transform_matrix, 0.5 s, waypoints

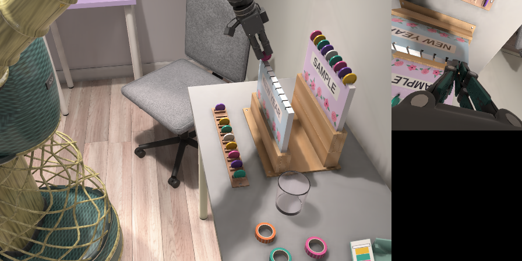R 860 89 269, 42 7 -90, -17 99 -1, 5. Camera 702 -959 874, -4 74 -67, 100 4 -2
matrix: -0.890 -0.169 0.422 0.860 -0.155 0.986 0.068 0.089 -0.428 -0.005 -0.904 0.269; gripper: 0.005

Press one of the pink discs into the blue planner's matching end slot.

matrix: -0.891 -0.170 0.421 0.860 -0.155 0.985 0.069 0.089 -0.427 -0.004 -0.904 0.256; gripper: 0.000
